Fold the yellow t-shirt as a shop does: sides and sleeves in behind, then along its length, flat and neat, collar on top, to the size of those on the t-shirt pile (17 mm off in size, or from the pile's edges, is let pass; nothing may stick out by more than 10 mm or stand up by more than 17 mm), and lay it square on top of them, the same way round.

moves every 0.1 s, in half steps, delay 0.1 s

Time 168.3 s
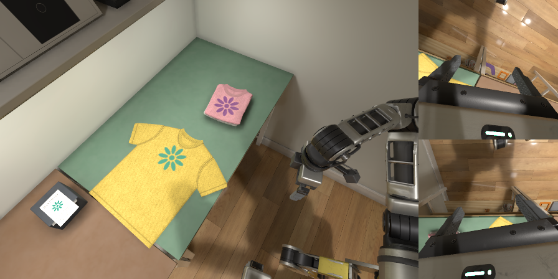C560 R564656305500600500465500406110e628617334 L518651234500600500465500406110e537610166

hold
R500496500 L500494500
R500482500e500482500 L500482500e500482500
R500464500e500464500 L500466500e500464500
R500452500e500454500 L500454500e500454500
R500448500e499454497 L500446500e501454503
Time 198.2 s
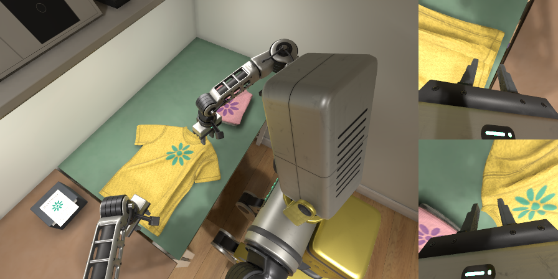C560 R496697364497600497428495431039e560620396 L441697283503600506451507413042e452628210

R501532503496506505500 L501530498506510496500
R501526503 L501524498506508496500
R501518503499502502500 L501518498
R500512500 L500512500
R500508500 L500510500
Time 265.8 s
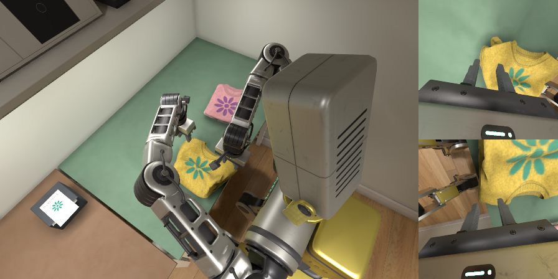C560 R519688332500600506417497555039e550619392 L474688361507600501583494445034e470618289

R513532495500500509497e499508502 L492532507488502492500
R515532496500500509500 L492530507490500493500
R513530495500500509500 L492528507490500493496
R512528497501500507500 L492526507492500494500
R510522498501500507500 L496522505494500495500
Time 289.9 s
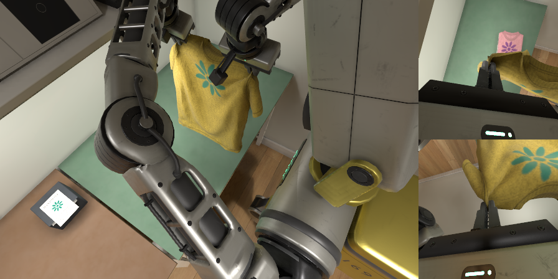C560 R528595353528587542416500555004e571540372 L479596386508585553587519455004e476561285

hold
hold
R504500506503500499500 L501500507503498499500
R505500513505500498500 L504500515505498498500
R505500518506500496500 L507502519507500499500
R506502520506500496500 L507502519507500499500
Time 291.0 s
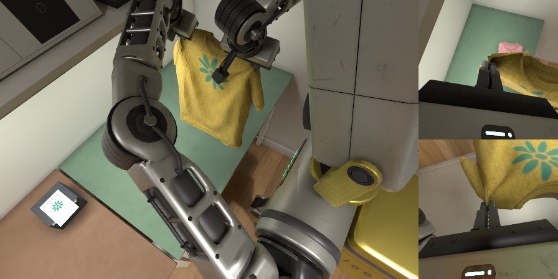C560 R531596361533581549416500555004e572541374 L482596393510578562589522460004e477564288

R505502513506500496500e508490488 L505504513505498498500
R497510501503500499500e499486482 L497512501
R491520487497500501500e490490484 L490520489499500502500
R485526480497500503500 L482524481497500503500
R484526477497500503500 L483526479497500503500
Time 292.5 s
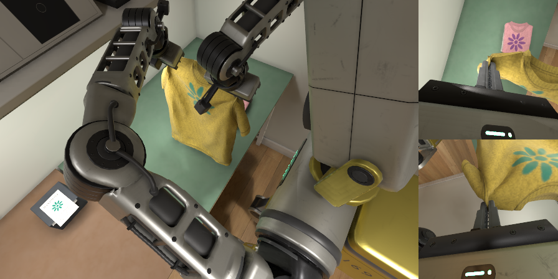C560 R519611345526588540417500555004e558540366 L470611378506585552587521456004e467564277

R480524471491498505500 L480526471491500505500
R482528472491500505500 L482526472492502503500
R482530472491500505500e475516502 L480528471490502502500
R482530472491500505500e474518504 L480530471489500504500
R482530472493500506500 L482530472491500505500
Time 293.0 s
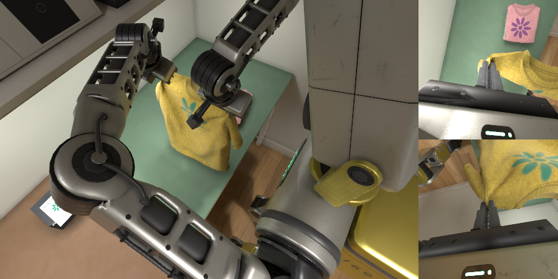C560 R514619338522592533416500555004e551543366 L465619370503590544586520453004e464565274

R482532472493500506500 L482532472492502503500
R482532472491500505500 L482532472490502502500
R482534472490500507500 L482534472489500504500
R482534472490500507500 L482536472491500505500
R482536472491500505500 L482536472492500503500
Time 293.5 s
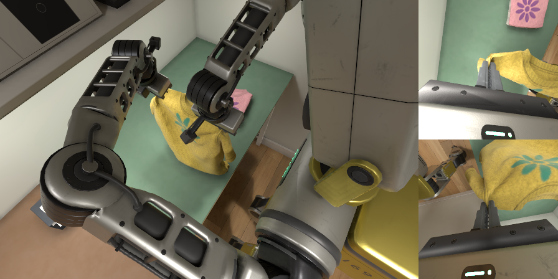C560 R509628330517595526417500555004e545547364 L460628362500593536585519451004e461567271

R482536472491500505500 L482536472490500502500
R482536472491500505500 L481536474489500504500e497504497
R481536474493500506500 L481536474489502504500e498502495
R482538472493500506500 L484536473491502505500
R482538472491500505500 L482538472492500503500
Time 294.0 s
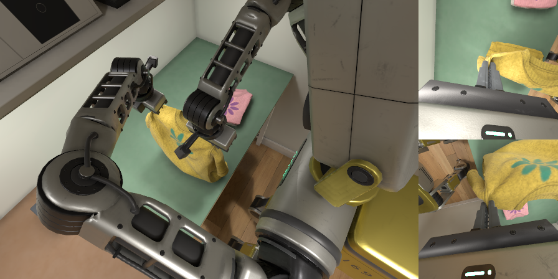C560 R504638323513597520417500555004e537552362 L455638355498596528584517449004e460568269

R482538472491498505500 L482538472492500503500
R484538473493500506500 L482538472490500502500
R484538473493500506500 L482538472490500502500
R482536472491500505500 L479536473492500503500
R481534474494500504500e479516484 L483534475494502504500
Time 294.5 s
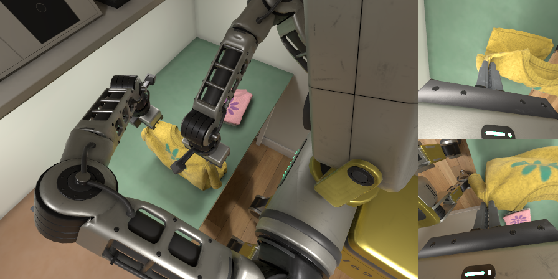C560 R499648315508599512416500555004e531558360 L450648347496598520584515447004e457572268

R488520483497500503500e489506486 L490522484
L496506494497500501500
R502500501
hold
hold
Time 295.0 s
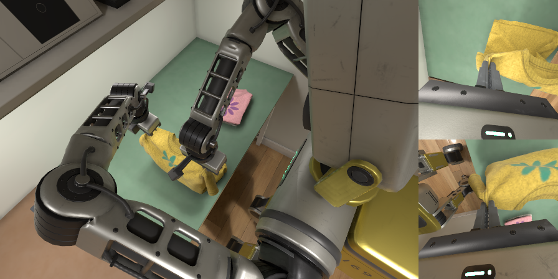C560 R498651313507599511417500555004e529559358 L449651345495598518583514447004e457573268

hold
hold
hold
hold
hold
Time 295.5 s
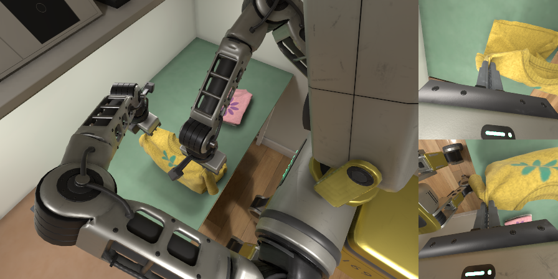C560 R498651313507599511416500555004e529559358 L448651345495598518583514447004e457573267

hold
hold
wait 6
R500498500 L502498501502500501500
R504488506503500499500 L504488506504500500500
R509476513506500496500 L507476514507500499500
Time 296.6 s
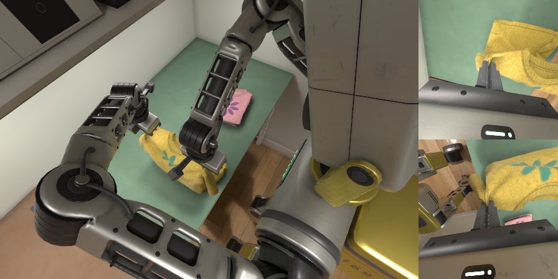C560 R498650313507599511416500555004e530558358 L449650346494598519583515447004e457572267

R513470519507500494500 L511470518510500498500
R515468520504500495500 L515468520510500498500
R514466522506500496500 L514468522507500499500
R516464523507500494500 L515464525507498499500
R517464525507500494500 L517462525508498497500
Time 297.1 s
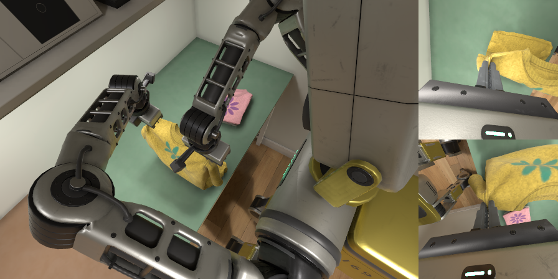C560 R501642319511598517416500555004e535554360 L452642351496596526584518448004e458570267

R517462525507500494500 L517462525510500498500
R518460528507500494500 L518460528510500498500
R520458529509500495500 L519458531510500498500
R522458530510500493500 L520456533510500498500
R521458531510500493500 L521458531511498496500e513484510
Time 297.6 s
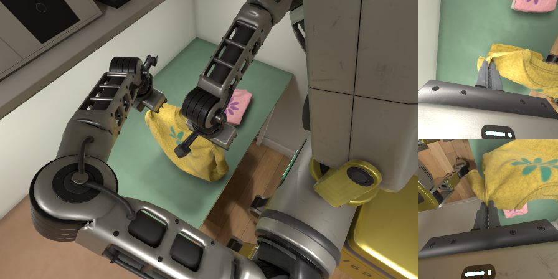C560 R506631326515596524417500555004e542549363 L457631358498594534585520450004e460567269

R521456531510500493500 L521458531511498496500
R521454531510500493500e533476504 L520456533512498497500
R522452534510500493500 L522450534512500497500
R522448534510500493500 L522446534512500497500
R522446534510500493500 L522448534512498497500
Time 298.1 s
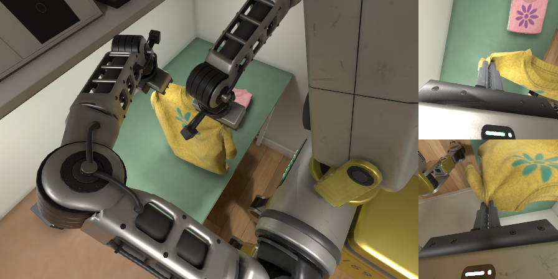C560 R512619335521592532417500555004e551543365 L463619367501590544586522453004e464563271

R523446532510500493500 L522446534512498497500
R524450533510500493500 L522448534511498496500
R524454535510500493500 L521454536511498496500
R523464537510500493500 L523464537511498496500
R523472537510500493500e527490504 L525472538511500496500
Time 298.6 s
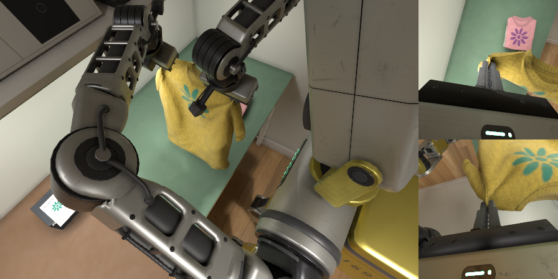C560 R518605344526588540416500555004e559541367 L469605377503585553587523457004e468561276

R525484538510500493500 L525484538511500496500
R525492538510500493500 L525494538511500496500
R526498540510500493500 L526498540509500495500
R526500540509500495500 L524498539509500495500
R526500538507500494500 L526500540509500495500
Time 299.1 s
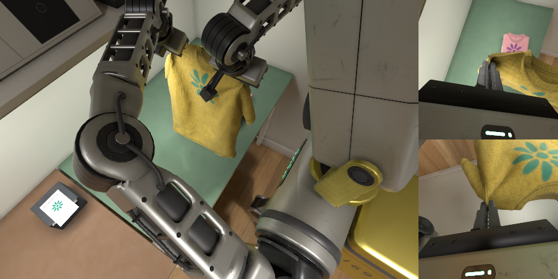C560 R525602354531583547416500555004e565540371 L476602387507580560588523459004e471564283

R525500538507500494500 L526502540509498495500
R525500538507500494500e525502512 L525500538507498494500
R524500535507500494500 L524500535506500496500
R523498532506500496500 L522500534506500496500
R519500531506500496500 L519500531506500496500
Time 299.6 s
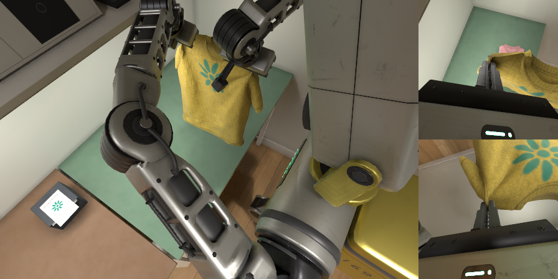C560 R532602364535578552416500555004e572542375 L483602397510575565590521461004e477568290

R511500518 L511500518
L502500505502500501500
hold
hold
hold
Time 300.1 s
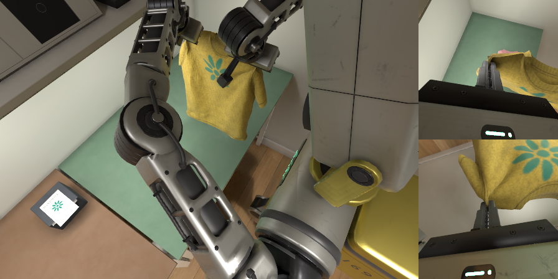C560 R534602367536576554417500555004e573542376 L484602400511574567590521461004e478569292

hold
hold
hold
hold
hold
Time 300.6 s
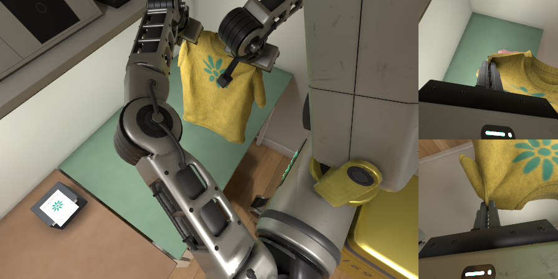C560 R534602367536576554417500555004e573542376 L484602400511574567590521461004e478569292

hold
hold
hold
hold
hold
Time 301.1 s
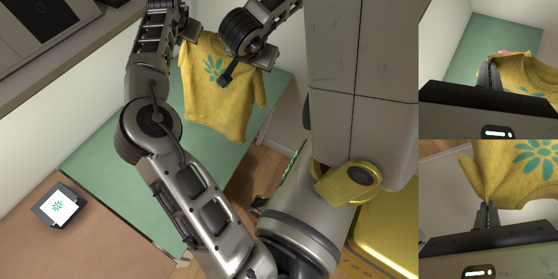C560 R534602367536576554417500555004e573542376 L484602400511574567590521461004e478569292

hold
hold
hold
hold
hold
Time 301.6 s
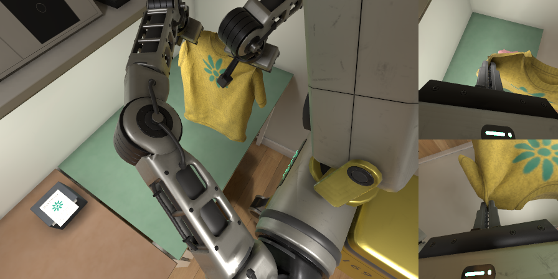C560 R534602367536576554417500555004e573542376 L484602400511574567590521461004e478569292

hold
hold
hold
hold
hold
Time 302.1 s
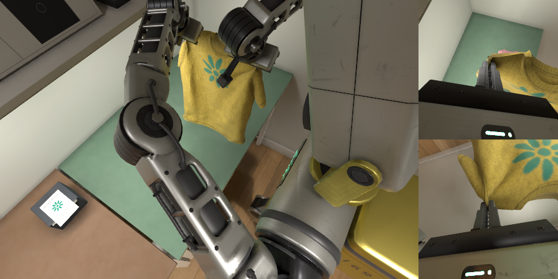C560 R534602367536576554417500555004e573542376 L484602400511574567590521461004e478569292

hold
hold
hold
hold
hold
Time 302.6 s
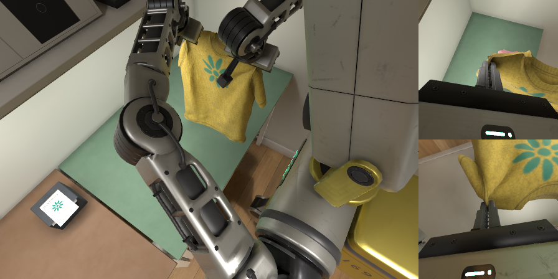C560 R534602367536576554417500555004e573542376 L484602400511574567590521461004e478569292

hold
R499514497 L499514497
R497530497 L498528495
R494534493 L494534493
R492530488497500501500 L492530490
R490526482497500503500 L488526483497500503500e490496489
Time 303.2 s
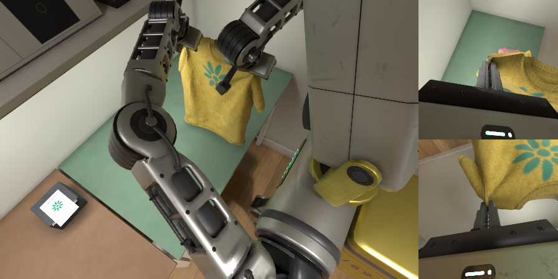C560 R533608366535577553417500555004e569544376 L484609399511574567590521461004e475570290

R488524479494500504500 L486522478494500504500
R484522473491500505500 L482520472491500505500
R479520469490500507500e480498491 L479520469489500504500
R478520466490500507500 L477520468489500506500
R478522466490500507500 L477522468489502506500
